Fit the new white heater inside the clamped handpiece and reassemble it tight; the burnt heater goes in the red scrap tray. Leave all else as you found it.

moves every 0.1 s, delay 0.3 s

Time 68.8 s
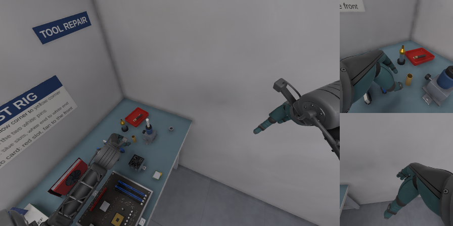C549 R576588319476596517579509561096t515488623i521606624m504606625r487607622e594575215 L439663346537583541574500433018t515476625i515430626m507457574r490460566e394643232

L513506514
L512506513t500493500i500507500
L510505511
L508504509t500493499i500507499
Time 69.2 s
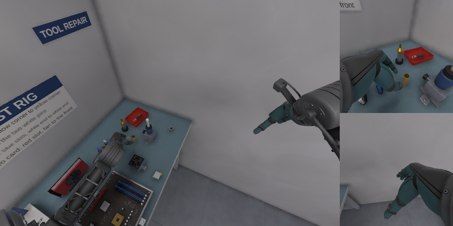C549 R576588319476596517579509561096t515488623i521606624m504606625r487607622e594575215 L442665349536584541575500433018t515476625i515430626m507457574r490460566e396644235

L505502506t500494499i501507499
Lt500495500i501506500
Lt500499500i500502500
Lt501495498i501505498m500500498r500500498
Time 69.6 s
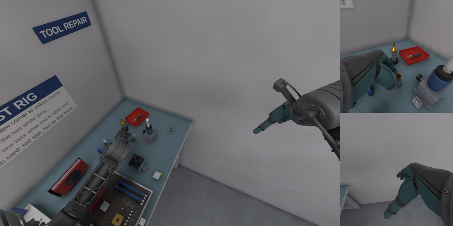C549 R576588319476596517579508561096t515488623i521606624m504606625r487607622e594575215 L446667354536584541575500433007t515468624i515437625m507457574r490460566e401646240

Lm500500497r500500497
Lt501491498i501507498m500500497
Lm500500497r500500497
Lm500500497r500500497
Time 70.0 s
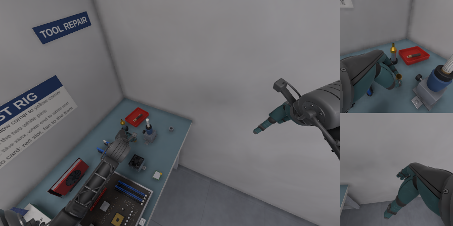C549 R576588319476596517579509561096t515488623i521606624m504606625r487607622e594575215 L446667354536584541574500433006t515468624i516439625m507456572r490460564e401646241

L500499500t500493498m500500497
L500494500e497499503
L500486500i501508498m500500498r500499498e497499506
L501474500e499499509
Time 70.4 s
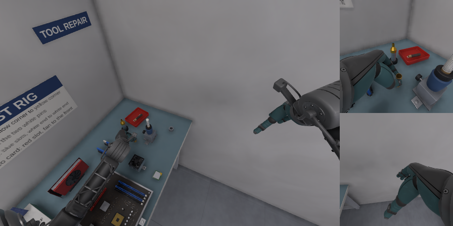C549 R576588319476596517579509561096t515488623i521606624m504606625r487607622e594575215 L446667354536584541574500433005t515467625i515438626m507456569r490460561e401646241

L502465501e501500513
L503456502e503500520
L505449502500501500500e505500527
L508446502e508499534
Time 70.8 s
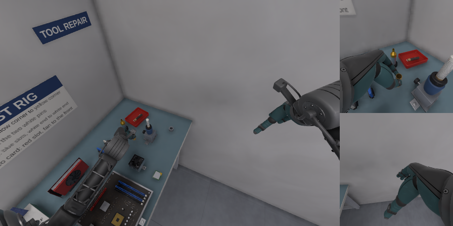C549 R576588319476596517579509561096t515488623i521606624m504606625r487607622e594575215 L447659354536584541575500433005t515467624i515439626m507456567r490459559e400646243

L510447503499502500500e512498539
L514449505499502500500e516495544
L519452507500503500500e519492546
L525463509500503500500e521491542
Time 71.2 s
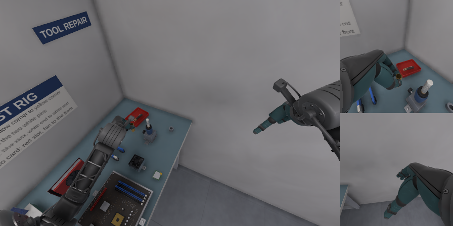C549 R576588319476596517579509561096t515488623i521606624m504606625r487607622e594575215 L450634355537584540573500432005t515468624i515439626m507456567r490459559e404645258

L530476510500503500500e521492534
L529493509500503500500e517495520
L525507507500503500500e511499507
L515514504
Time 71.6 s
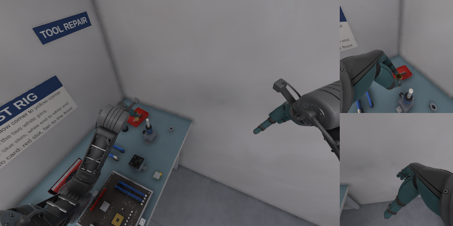C549 R576588319476596517579508561096t515488623i521606624m504606625r487607622e594575215 L458619358538584539571500429005t515468624i515439626m507456567r490459559e410643272

L507513502
L502509501
hold
hold
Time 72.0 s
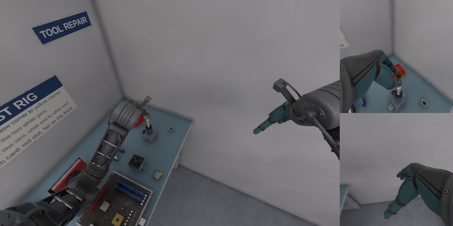C549 R576588319476596517579509561096t515488623i521606624m504606625r487607622e594575215 L467622361539584537569500427005t515468624i515439626m507456567r490459559e416642277

hold
L500500499
L500501498
L500503497501500499500
L500504498
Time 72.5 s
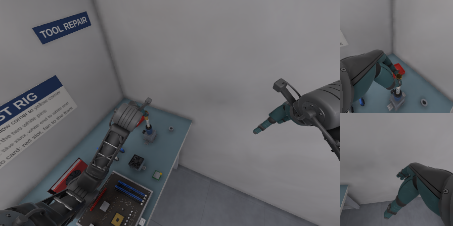C549 R576588319476596517579509561096t515488623i521606624m504606625r487607622e594575215 L468623361539584537569500427005t515468624i515439626m507456567r490459559e415642276

L500505500500500500500
L500506501
L501505500
L500504499
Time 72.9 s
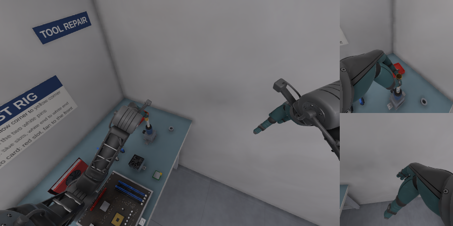C549 R576588319476596517579509561096t515488623i521606624m504606625r487607622e594575215 L468624360540583538569500427005t515468624i515439626m507456567r490459559e415643274

L500502500
hold
hold
hold
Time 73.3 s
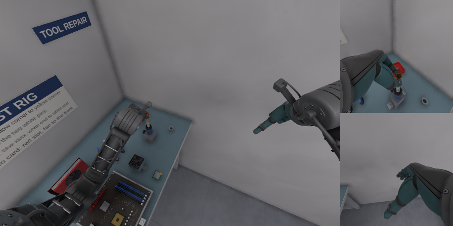C549 R576588319476596517579509561096t515488623i521606624m504606625r487607622e594575215 L468626360540584538569500427005t515468624i515439626m507456567r490459559e414644273

hold
L500508499
L500517499
L500523498
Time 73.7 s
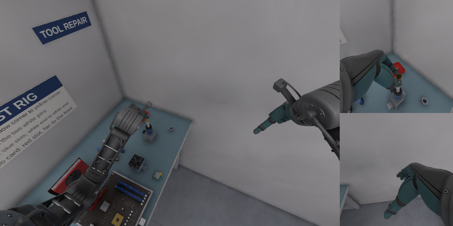C549 R576588319476596517579509561096t515488623i521606624m504606625r487607622e594575215 L468626360540583538569500427005t515468624i515439626m507456567r490459559e414644273

L500523499501500500500e491503486
L500522499e491502488
L500520499
L501515499
